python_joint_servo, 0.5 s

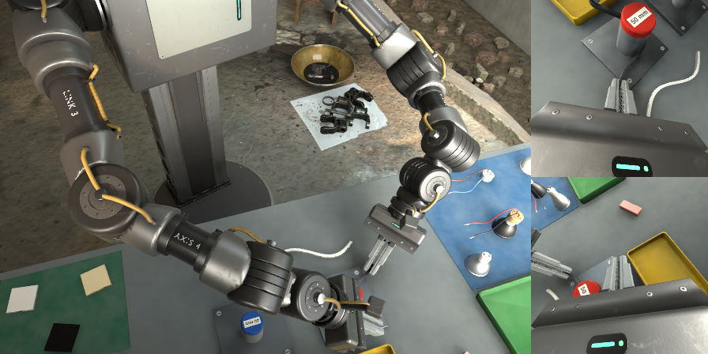R joints 72 10 -81 53 -40 -1 -114, 735 5 810, 40 60 -70, 83 -56 0, 4. L joints 55 26 -55 73 -60 -8 -135, 634 98 767, 24 -63 -74, -94 -35 0, 4. Torso joints 672. Base. Camera 807 -285 1522, -51 33 -79, 53 85 2
right.servo_j([1.253, 0.180, -1.410, 0.917, -0.697, -0.016, -1.986])
right.gripper.move(0.004)
left.servo_j([0.954, 0.448, -0.965, 1.271, -1.052, -0.144, -2.348])
left.gripper.move(0.004)
torso.move(0.672)
base.move(0.000, 0.000, 0.000)

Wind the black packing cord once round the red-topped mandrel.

right.servo_j([1.215, 0.201, -1.406, 1.197, -0.720, -0.186, -1.888])
right.gripper.move(0.000)
left.servo_j([0.967, 0.410, -0.984, 1.244, -1.051, -0.141, -2.362])
left.gripper.move(0.000)
